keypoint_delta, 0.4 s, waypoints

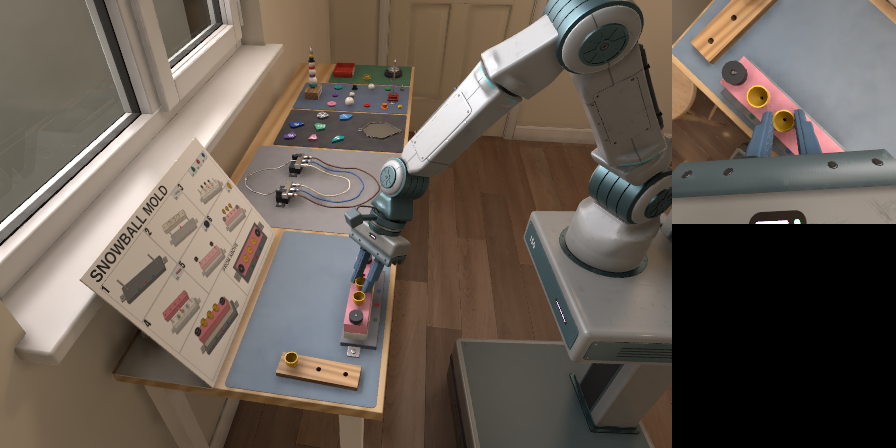R 35 664 608, -33 90 -27, -62 1 78, 23. Base. Camera 740, -2 64 76, 100 3 0

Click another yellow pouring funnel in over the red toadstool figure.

R500496501510500487492500511 B500500500
